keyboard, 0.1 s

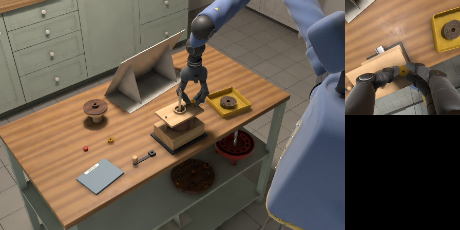R 100 1102 1409, 0 100 0, 99 0 16, 14, tips 0 -19 176, 15 17 177, -15 18 177. Camera 2122, 1 64 76, 100 -1 0

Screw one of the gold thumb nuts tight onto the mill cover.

> w1 e10 x14 thumb 0 -2 1 index 0 1 0 middle 0 1 0
